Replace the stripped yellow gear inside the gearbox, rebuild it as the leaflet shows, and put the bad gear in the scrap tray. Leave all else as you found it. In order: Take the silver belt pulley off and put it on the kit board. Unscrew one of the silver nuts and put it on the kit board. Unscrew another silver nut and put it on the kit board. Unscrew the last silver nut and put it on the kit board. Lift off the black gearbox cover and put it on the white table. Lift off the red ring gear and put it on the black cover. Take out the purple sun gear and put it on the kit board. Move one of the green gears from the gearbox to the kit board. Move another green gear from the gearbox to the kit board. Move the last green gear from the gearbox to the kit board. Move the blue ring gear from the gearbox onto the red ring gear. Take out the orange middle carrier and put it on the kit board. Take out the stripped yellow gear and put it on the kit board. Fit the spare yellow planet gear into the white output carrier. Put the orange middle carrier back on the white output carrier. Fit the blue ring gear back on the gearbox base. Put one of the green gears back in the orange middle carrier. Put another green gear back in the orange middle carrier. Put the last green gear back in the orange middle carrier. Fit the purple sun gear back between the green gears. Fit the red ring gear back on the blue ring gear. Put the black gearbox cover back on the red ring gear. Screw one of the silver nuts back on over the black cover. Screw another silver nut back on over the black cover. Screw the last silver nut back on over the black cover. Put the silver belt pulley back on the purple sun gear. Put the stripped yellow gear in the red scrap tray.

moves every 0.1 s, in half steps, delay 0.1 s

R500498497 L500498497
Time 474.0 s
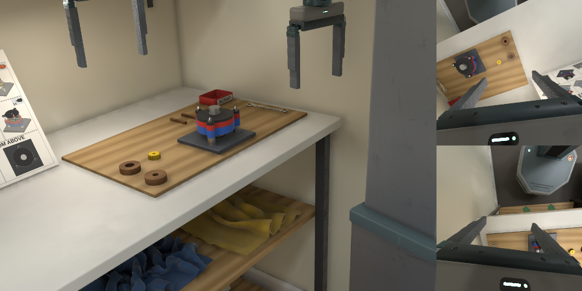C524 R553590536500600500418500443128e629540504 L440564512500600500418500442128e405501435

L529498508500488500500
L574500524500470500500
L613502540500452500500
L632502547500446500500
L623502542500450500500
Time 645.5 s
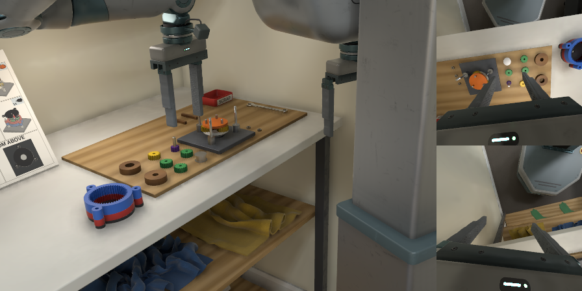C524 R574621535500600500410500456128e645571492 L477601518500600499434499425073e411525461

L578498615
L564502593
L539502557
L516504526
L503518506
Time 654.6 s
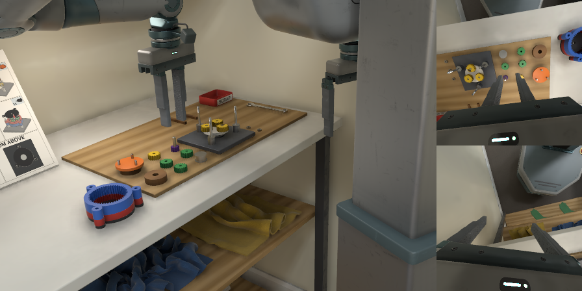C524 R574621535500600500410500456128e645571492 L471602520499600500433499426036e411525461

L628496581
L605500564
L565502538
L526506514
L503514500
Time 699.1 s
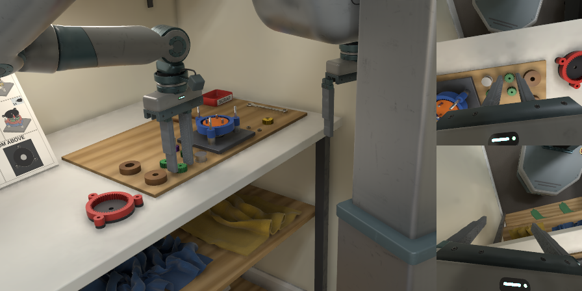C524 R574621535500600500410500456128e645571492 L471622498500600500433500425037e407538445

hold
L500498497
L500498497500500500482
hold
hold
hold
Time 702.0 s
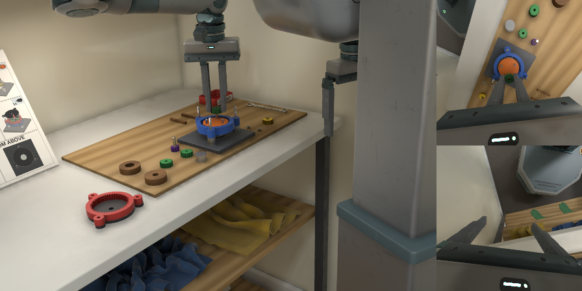C524 R574621535500600500410500456128e645571491 L492607545500600500401500512024e436522483

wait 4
L497498497
hold
hold
L499500496
L497502497500496500500
L497506497500494500500
L497510497
L499512499
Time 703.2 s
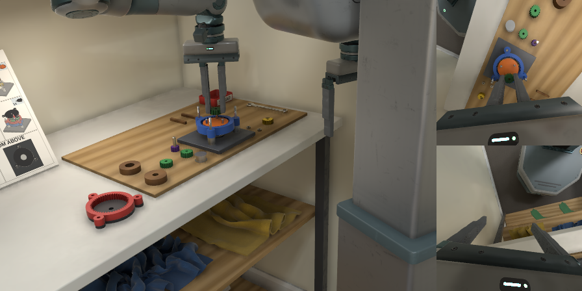C524 R574621535500600500410500456128e645571491 L492608544500600500401500510024e435522483

L499512499
L499514496
L499498496
hold
hold
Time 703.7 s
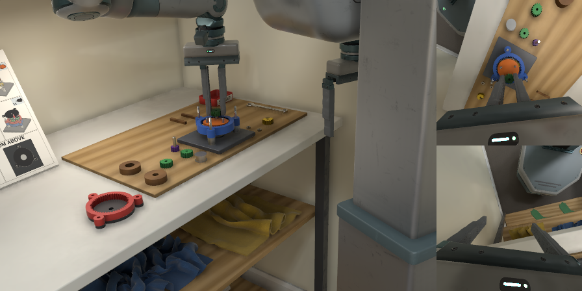C524 R574621535500600500410500456128e645571491 L492609544500600500400500510024e436524483

hold
hold
hold
L497490497
L497484497
hold
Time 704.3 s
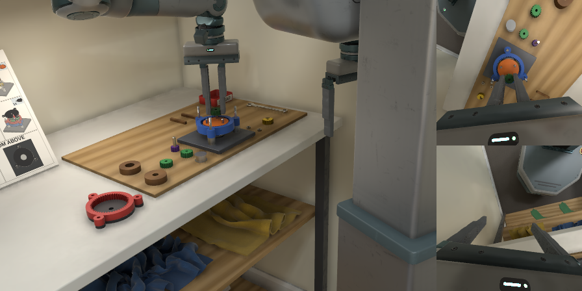C524 R574621535500600500410500456128e645571491 L492608544500600500400500510024e436523483

L500490497
hold
hold
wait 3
L500500497500506500500
L500502497500514500500
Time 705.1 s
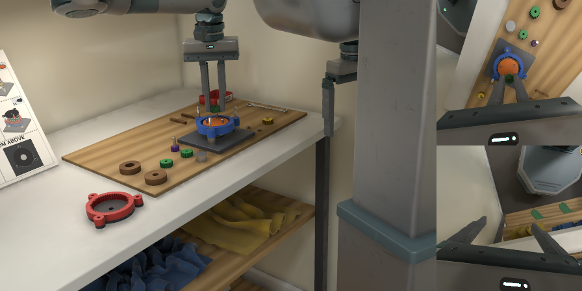C524 R574621535500600500410500456128e645571491 L492606544500600500400500510024e435522483

L500504497500518500500
L499506499501516499500
L499506499501512499500
L499508499
L500510497
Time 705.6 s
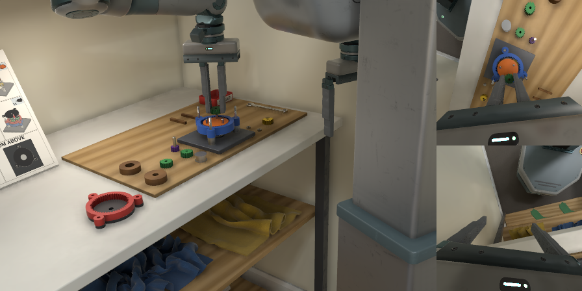C524 R574621535500600500410500456128e645571491 L492608544500600500402500520024e435523483

L500510497
L500510497
L499510499
L499508499
hold
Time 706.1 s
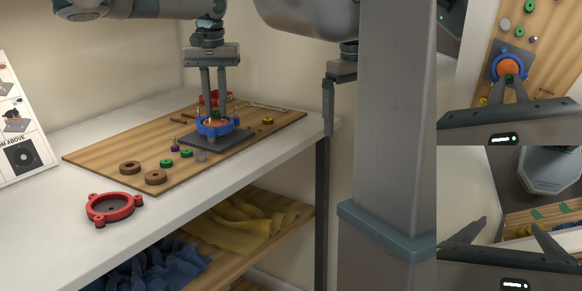C524 R574621535500600500410500456128e645571491 L492610544500600500402500521024e436524483

hold
hold
L500498497500500500514
L500498497500500500513
hold
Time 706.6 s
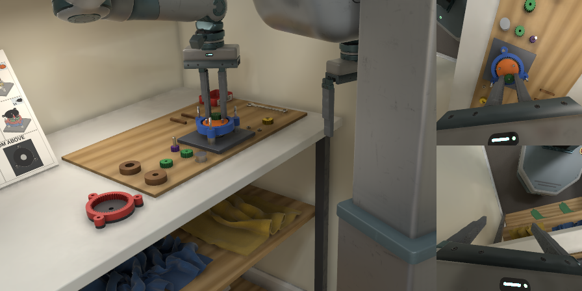C524 R574621535500600500410500456128e645571491 L492611544500600500402500521038e436524482

hold
L500492497
L500458497
L499424499
L499426499
L493454490500496500500e487472504
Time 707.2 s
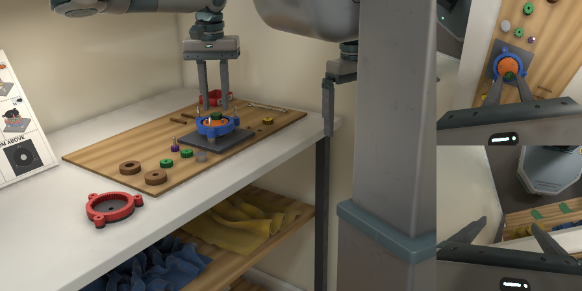C524 R574621535500600500410500456128e645571491 L492604545500600500402500521037e435522483

L475484461499474501500
L449496430500448500500
L425500400500426500500
L416504384499414499500
L416524384499414499500
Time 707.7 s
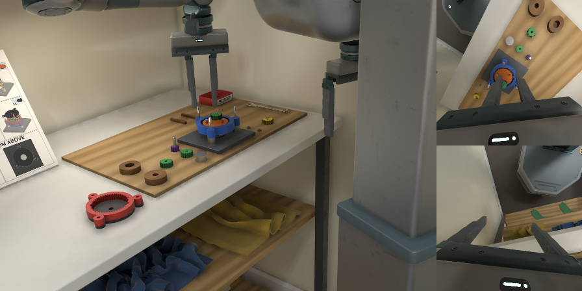C524 R574621535500600500410500456128e645571491 L484600533500600501400500491037e425520477

L420552389499418499500e424542399
L425572398500424500500
L431576404499428501500
L441566415497438500500
L453552434500452500500
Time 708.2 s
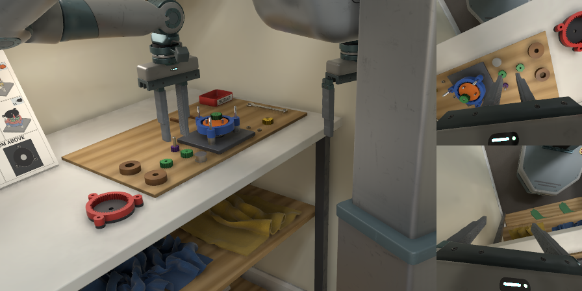C524 R574621535500600500410500456128e645571491 L467612511500600500422500438037e408529455

L471530459500470500500
hold
hold
hold
L501500499
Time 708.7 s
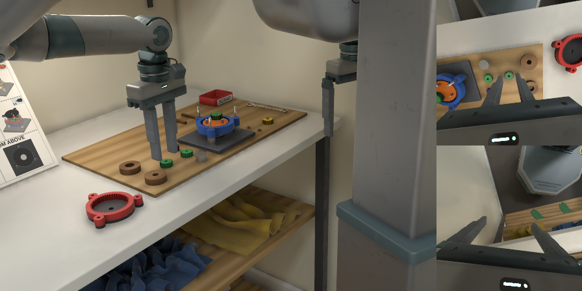C524 R574621535500600500410500456128e645571491 L462617505500600500434500425037e404533445

hold
hold
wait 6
L501510499
L501522499
L501530499
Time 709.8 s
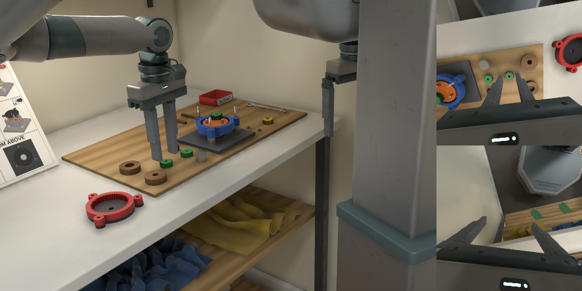C524 R574621535500600500410500456128e645571491 L463618505500600500434500425037e404533445

L500524497
L499514499
hold
hold
hold
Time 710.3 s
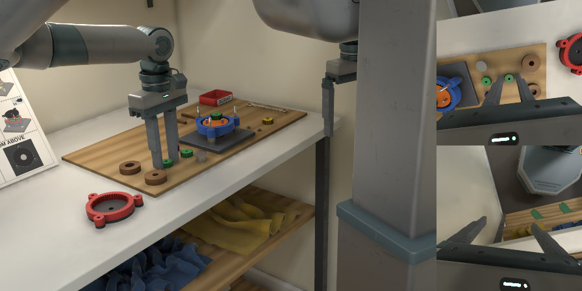C524 R574621535500600500410500456128e645571491 L463623505500600500434500425037e405536445

L501498499500500500482
hold
hold
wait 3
L500468497e491480505
L501442499500502500500
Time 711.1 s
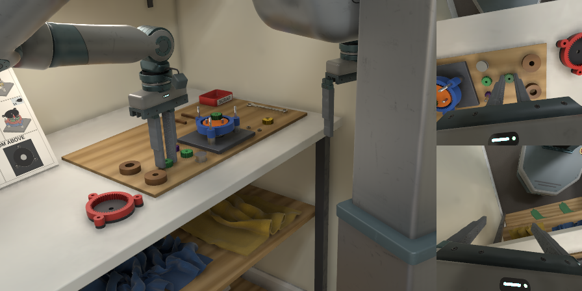C524 R574621535500600500410500456128e645571491 L463622505500600500434500425024e406536445

L505436506500514500500
L514452515500532500500
L528462537500570500500
L543458556500604500500
L553448573500628500500e540442594
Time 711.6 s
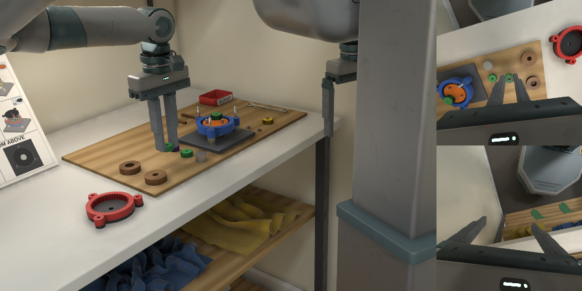C524 R574621535500600500410500456128e645571491 L465613507500600500422500437024e405530449

L558446575500638500500e545436597
L557444578500640500500
L558446575500640500500
L556460576500640500500
L556476573501638499500
